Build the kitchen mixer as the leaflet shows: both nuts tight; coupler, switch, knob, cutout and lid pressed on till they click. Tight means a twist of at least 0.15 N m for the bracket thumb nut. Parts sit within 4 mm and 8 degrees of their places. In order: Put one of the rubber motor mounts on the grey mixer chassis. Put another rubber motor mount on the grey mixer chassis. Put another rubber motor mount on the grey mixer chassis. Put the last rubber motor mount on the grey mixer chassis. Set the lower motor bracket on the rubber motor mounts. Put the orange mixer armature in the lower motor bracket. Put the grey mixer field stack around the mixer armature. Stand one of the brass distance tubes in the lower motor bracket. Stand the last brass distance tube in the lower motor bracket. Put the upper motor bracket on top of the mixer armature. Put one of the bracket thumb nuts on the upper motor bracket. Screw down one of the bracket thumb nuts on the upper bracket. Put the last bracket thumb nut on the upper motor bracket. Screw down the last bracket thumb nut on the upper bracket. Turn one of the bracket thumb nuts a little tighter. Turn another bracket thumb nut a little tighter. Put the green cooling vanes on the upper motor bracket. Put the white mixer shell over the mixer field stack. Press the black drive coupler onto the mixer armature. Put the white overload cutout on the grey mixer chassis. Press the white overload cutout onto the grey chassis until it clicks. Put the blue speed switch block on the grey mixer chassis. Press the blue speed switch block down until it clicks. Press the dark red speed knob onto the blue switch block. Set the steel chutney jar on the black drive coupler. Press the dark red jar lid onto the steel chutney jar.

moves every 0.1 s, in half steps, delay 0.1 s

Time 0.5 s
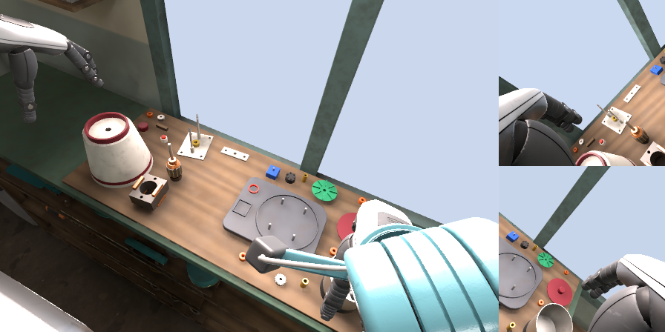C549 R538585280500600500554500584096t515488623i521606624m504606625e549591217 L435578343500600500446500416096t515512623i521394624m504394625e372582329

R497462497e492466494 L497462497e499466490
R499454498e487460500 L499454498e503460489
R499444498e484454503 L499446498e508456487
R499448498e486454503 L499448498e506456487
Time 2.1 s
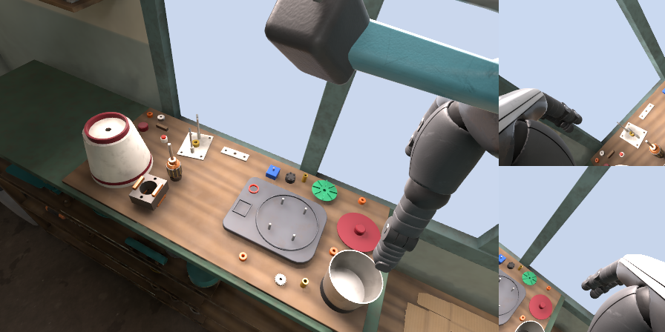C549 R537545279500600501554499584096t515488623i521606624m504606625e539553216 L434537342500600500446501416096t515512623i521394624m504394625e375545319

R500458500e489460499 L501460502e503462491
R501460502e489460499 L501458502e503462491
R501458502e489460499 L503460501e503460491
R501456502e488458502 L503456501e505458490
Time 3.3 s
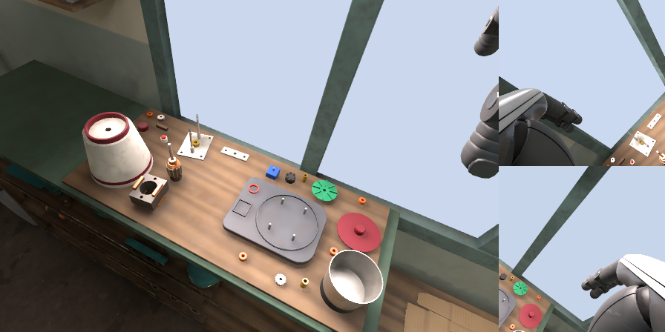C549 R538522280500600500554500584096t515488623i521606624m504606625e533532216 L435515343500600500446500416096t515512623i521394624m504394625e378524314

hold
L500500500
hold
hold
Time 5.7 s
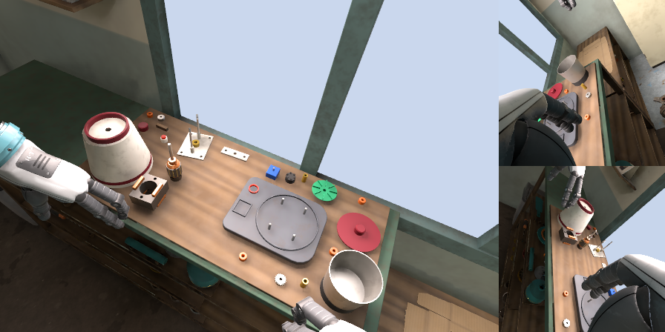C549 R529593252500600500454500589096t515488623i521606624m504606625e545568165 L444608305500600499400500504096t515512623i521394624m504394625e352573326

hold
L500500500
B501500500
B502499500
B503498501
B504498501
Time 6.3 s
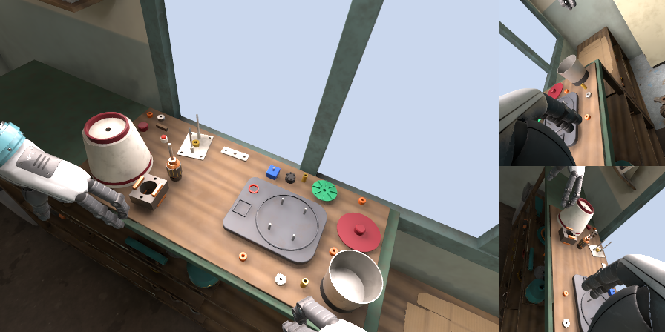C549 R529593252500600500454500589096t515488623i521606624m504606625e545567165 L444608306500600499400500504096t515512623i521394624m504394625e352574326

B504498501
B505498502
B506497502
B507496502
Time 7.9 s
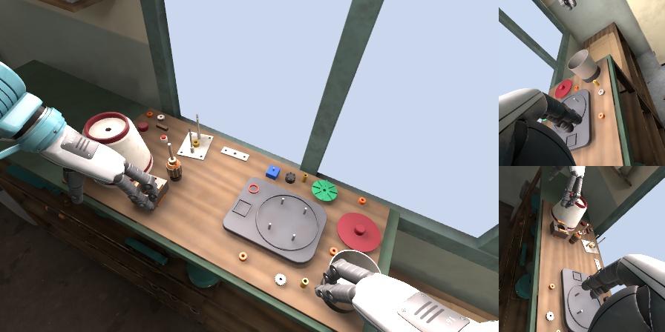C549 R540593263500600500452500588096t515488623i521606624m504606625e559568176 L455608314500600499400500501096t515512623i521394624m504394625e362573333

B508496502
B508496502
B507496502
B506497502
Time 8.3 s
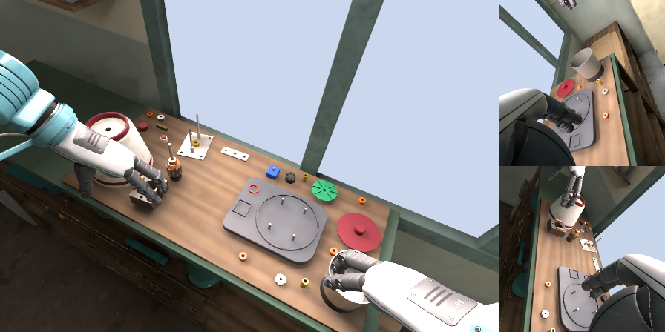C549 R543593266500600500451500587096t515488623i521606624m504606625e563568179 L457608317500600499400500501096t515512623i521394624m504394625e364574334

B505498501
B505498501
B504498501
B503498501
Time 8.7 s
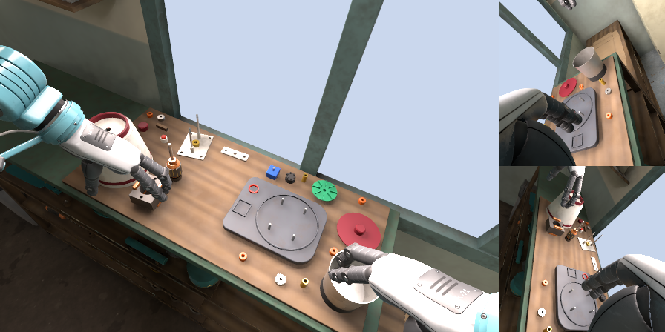C549 R545593268500600500451500587096t515488623i521606624m504606625e565567181 L459608318500600499400500500096t515512623i521394624m504394625e366573336

hold
hold
hold
B501500500
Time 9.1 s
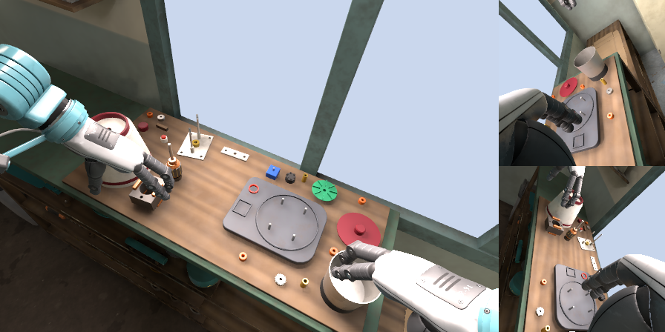C549 R546593269500600500451500587096t515488623i521606624m504606625e566568182 L460608319500600499400500500096t515512623i521394624m504394625e367573336

hold
hold
B501499501
B502499501
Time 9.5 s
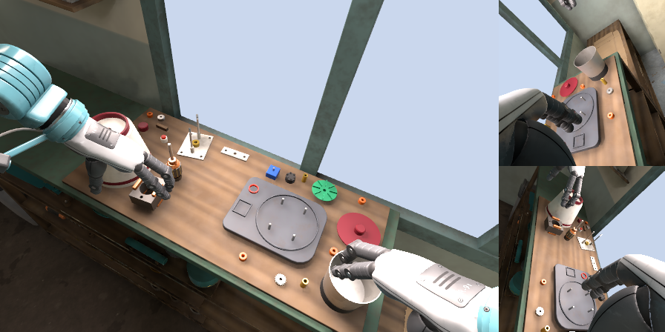C549 R546593269500600500451500587096t515488623i521606624m504606625e566568182 L460608319500600499400500500096t515512623i521394624m504394625e367574336

B502499500
B503499500
hold
B503499501
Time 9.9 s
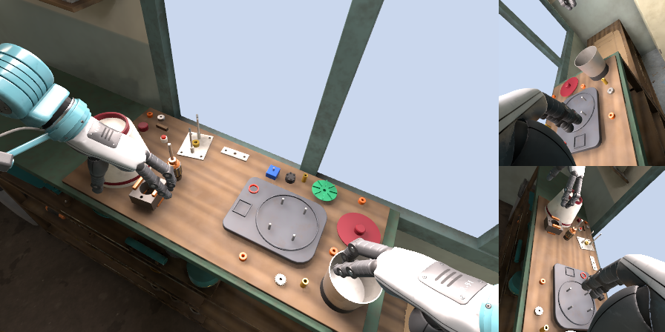C549 R547593270500600500451500587096t515488623i521606624m504606625e567568183 L461608320500600499400500500096t515512623i521394624m504394625e368574337

B503498501
B504498501
B504498501
B504498501
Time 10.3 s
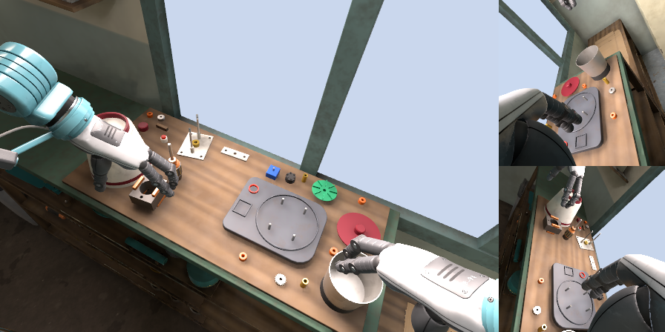C549 R548593271500600500450500587096t515488623i521606624m504606625e568568184 L462608321500600499400500500096t515512623i521394624m504394625e368573337

B503498501
B504498501
B504498501
B505498501
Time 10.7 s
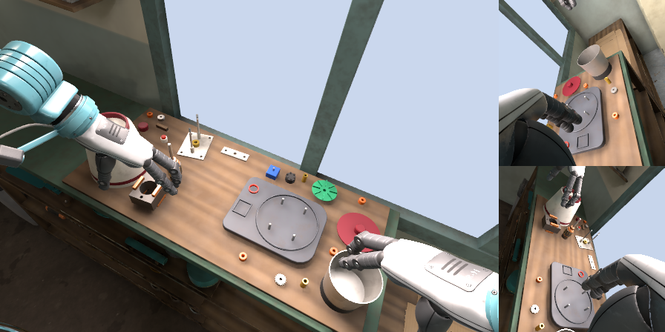C549 R550593272500600500450500587096t515488623i521606624m504606625e570568186 L463608322500600499400500499096t515512623i521394624m504394625e370573338

B505498501
B500500500
hold
hold
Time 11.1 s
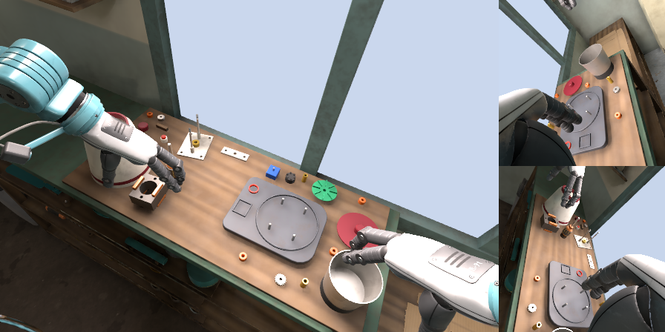C549 R551593274500600500450500587096t515488623i521606624m504606625e571568187 L464608323500600499400500499096t515512623i521394624m504394625e371573339

hold
hold
hold
hold
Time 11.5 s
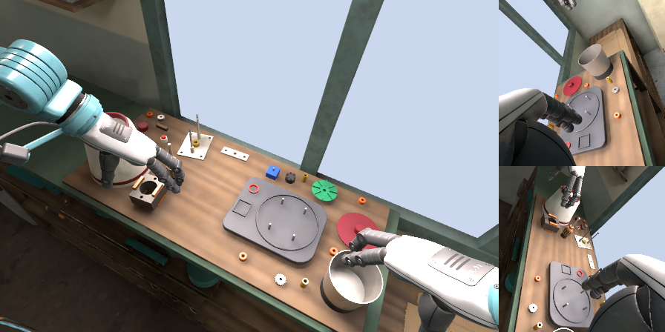C549 R551593273500600500450500587096t515488623i521606624m504606625e571568186 L464608322500600499400500499096t515512623i521394624m504394625e370574339

hold
hold
hold
hold
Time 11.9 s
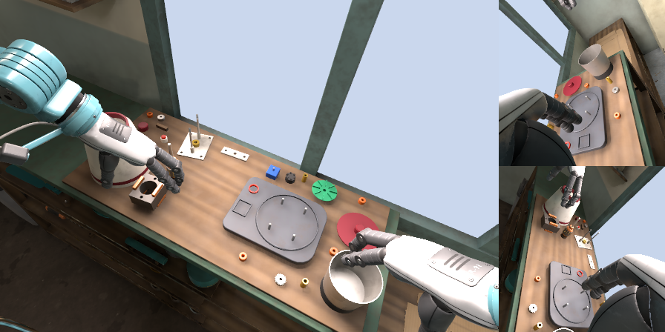C549 R551593273500600500450500587096t515488623i521606624m504606625e571568186 L464608322500600499400500499096t515512623i521394624m504394625e370573339

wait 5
B499500500
B497501499
B496502499
B496503499
B500500500
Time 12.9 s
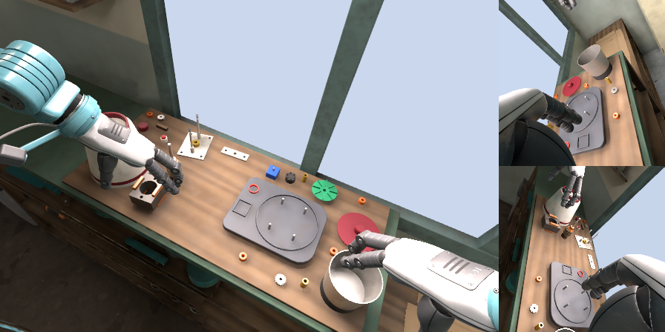C549 R550593272500600500450500587096t515488623i521606624m504606625e570568186 L463608322500600499400500499096t515512623i521394624m504394625e370573338

B505502497
B514511487
B525522476
B535530467
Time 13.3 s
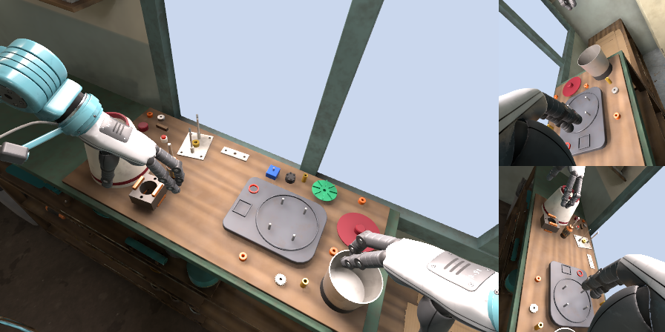C549 R550593272500600500452500588096t515488623i521606624m504606625e569567186 L464607323499600500400499501096t515512623i521394624m504394625e371573342

B539534463
B537533464
B530527470
B519517481
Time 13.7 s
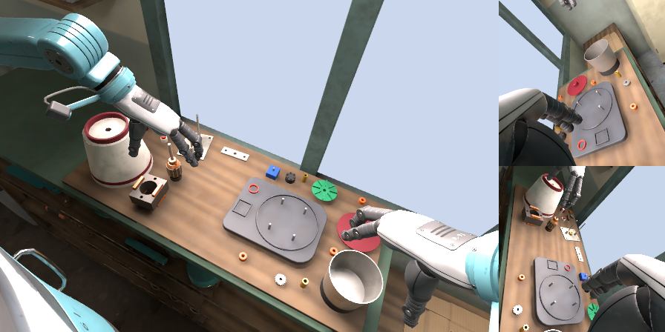C549 R551593282500600500461500592096t515488623i521606624m504606625e561568193 L471608342499600499401500512096t515512623i521394624m504394625e381574369

B507506493
hold
hold
hold
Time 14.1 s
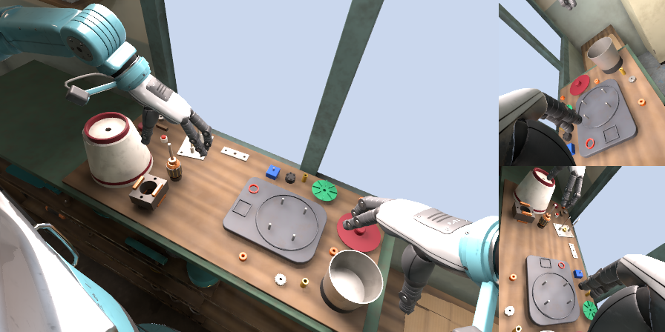C549 R552593284500600500464500593096t515488623i521606624m504606625e558568196 L474608347499600499401500515096t515512623i521394624m504394625e384573378

hold
hold
hold
hold
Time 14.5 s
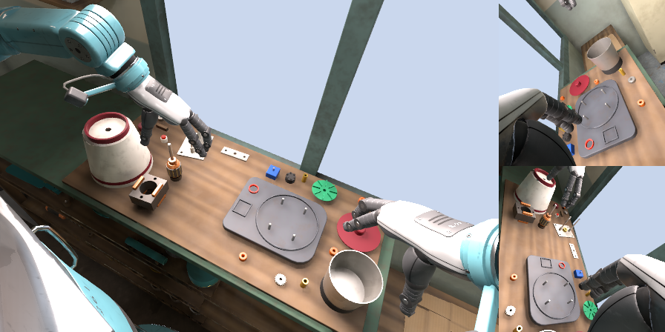C549 R552593284500600500464500593096t515488623i521606624m504606625e558568195 L474608346499600499401500515096t515512623i521394624m504394625e384574377

hold
Ri501500500m501500500
Ri502500500m502500500
hold
Ri502500500
hold
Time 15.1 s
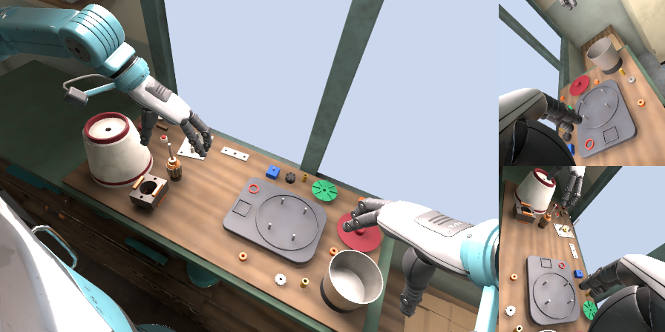C549 R552593284500600500464500593096t515488623i523605624m506606625e558567195 L474608347500600499401500515096t515512623i521394624m504394625e384573377

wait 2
R504514511500520500500t500503501i500494501m500497500
R510532524502544499500t500508501i500488501m500491500
R514546535502564499500t500511501i500486501m500488500
R516554543501574497500t500512500i500488500m500488500
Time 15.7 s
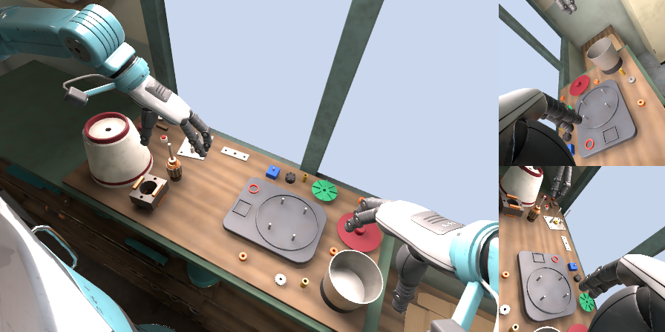C549 R553596287500600500478500598095t515491624i524599626m506603625e558568195 L474608347500600499401500515096t515512623i521394624m504394625e384573377

R516560549501580497500t500511500i500489500m500488500
R517560551503584497500t500512500i500489500m500488500
R518558549504586499500t500514500i500489500m500488500
R518560549503584497500t500512500i500488500m500488500
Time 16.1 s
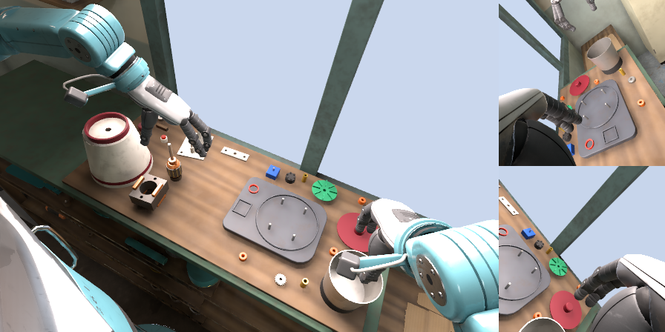C549 R556608296501600500533500594065t515506624i524584626m506587625e561572202 L474608346499600499401500515096t515512623i521394624m504394625e384573377

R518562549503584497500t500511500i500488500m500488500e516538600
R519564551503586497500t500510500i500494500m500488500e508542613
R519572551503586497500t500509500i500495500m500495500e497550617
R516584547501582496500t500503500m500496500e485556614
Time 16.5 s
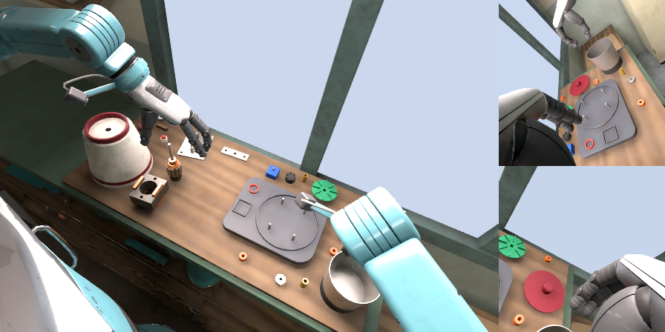C549 R560621306502600501581498558037t515520624i524570626m506572625e564580222 L474608346499600499401500515096t515512623i521394624m504394625e384573377

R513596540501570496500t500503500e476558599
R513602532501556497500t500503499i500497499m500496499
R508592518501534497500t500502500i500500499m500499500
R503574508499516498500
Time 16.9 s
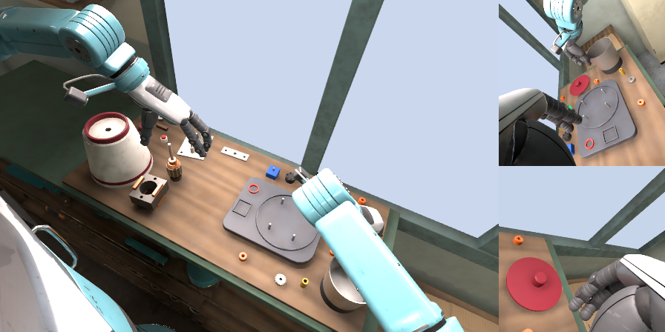C549 R563639315504600501599496512028t515525624i524567626m506568625e560591242 L474608347499600499401500515096t515512623i521394624m504394625e384574377

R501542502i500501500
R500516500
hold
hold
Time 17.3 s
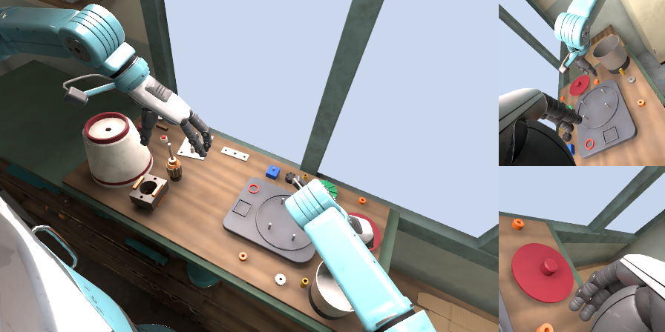C549 R564650316504600500600496505027t515526624i524568625m506568625e557596244 L474608346500600499401500515096t515512623i521394624m504394625e384573377

hold
R499524511
R497546518
R497552516
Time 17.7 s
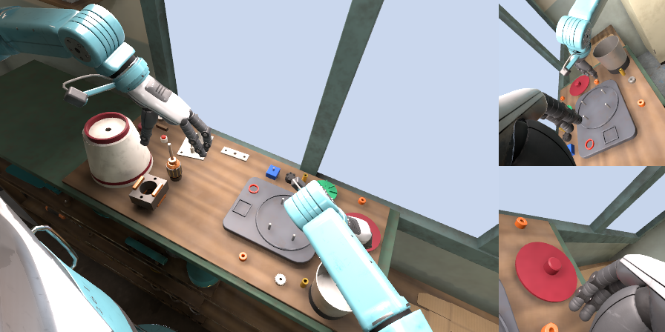C549 R564653317504600500600496505027t515526625i524567625m506568625e557597245 L474608346500600499401500515096t515512623i521394624m504394625e384573377

R498540507e494510506
R500522500
hold
hold
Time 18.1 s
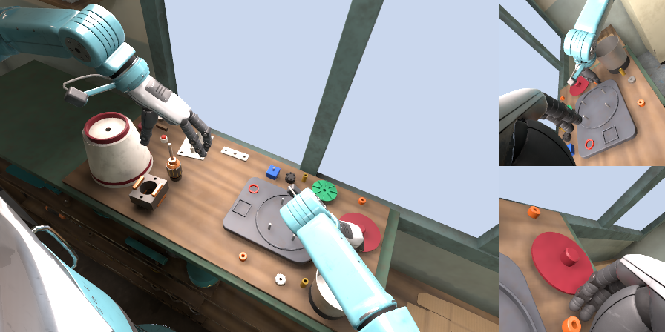C549 R563660318504600500600496505027t515526624i524567625m506568625e555600247 L474608346500600499401500515096t515512623i521394624m504394625e384574377

Rt500503500i500499501m500497500
Rt500505500i500497501m500495500
Rt500506500i500496500
Rt500506500i500494500m500495500
Rt500505500i500494500m500495500
